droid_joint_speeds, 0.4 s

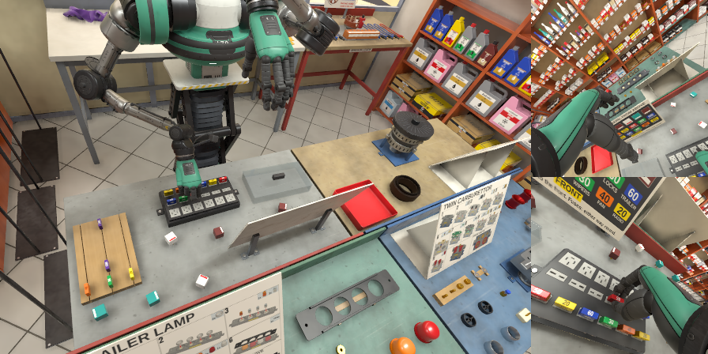R joints -11 37 -30 119 -4 -63 53, 357 -174 60, 2 2 -100, 100 -10 2, 3, tips 14 36 124, 24 53 126, 5 55 124, -10 43 56, -22 42 51. L joints 97 0 -59 76 52 -108 61, 490 -85 555, 0 0 -100, -100 0 0, 96, tips 15 12 123, 21 -106 124, 4 -106 125, -13 -107 122, -28 -104 102. Torso joints 441. Base. Camera 940 -365 871, -52 43 -74, 45 87 19

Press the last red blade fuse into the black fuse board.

[0.00, -0.03, -0.02, -0.09, -0.04, 0.07, 0.01, 1.00, 0.002, 0.008, -0.006, -0.001, -0.004, -0.001, 0.000, -0.004, -0.001, 0.000, -0.001, -0.003, 0.000, 0.000, 0.000, 0.00, 0.00, 0.00, -0.02, 0.00, 0.01, -0.01, 0.00, 0.000, 0.000, 0.000, 0.000, 0.000, 0.000, 0.000, 0.000, 0.000, 0.000, 0.000, 0.000, 0.000, 0.000, 0.000, 0.000, 0.000, 0.000, 0.000]
